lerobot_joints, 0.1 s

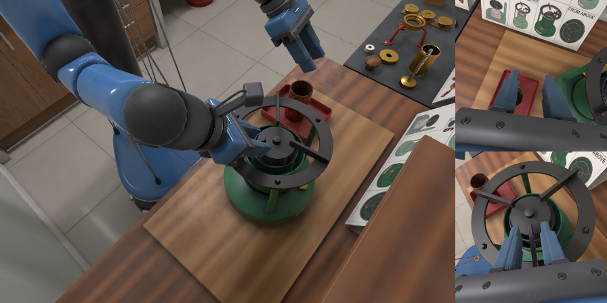R joints 5 27 89 40 -97 121, 635 -118 242, 27 61 -74, 91 -41 -1, 30. L joints -18 11 113 -18 -85 -158, 602 119 246, 67 11 -74, 16 -99 0, 36. Torso joints 767. Base. Camera 786 -357 681, -35 37 -86, 76 65 -3
{"right_j1.pos": 4.6, "right_j2.pos": 26.5, "right_j3.pos": 89.2, "right_j4.pos": 39.7, "right_j5.pos": -97.3, "right_j6.pos": 121.4, "right_grip.pos": 32, "left_j1.pos": -18.0, "left_j2.pos": 11.4, "left_j3.pos": 112.7, "left_j4.pos": -18.2, "left_j5.pos": -85.0, "left_j6.pos": -158.0, "left_grip.pos": 38, "t1.pos": 767.4, "forward.pos": 0.0, "left.pos": 0.0, "turn_left.pos": 0.0}

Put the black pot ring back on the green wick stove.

{"right_j1.pos": 4.7, "right_j2.pos": 26.5, "right_j3.pos": 89.7, "right_j4.pos": 39.8, "right_j5.pos": -97.5, "right_j6.pos": 121.5, "right_grip.pos": 32, "left_j1.pos": -18.0, "left_j2.pos": 11.4, "left_j3.pos": 112.7, "left_j4.pos": -18.2, "left_j5.pos": -85.0, "left_j6.pos": -158.0, "left_grip.pos": 38, "t1.pos": 767.5, "forward.pos": 0.1, "left.pos": 0.0, "turn_left.pos": 0.0}
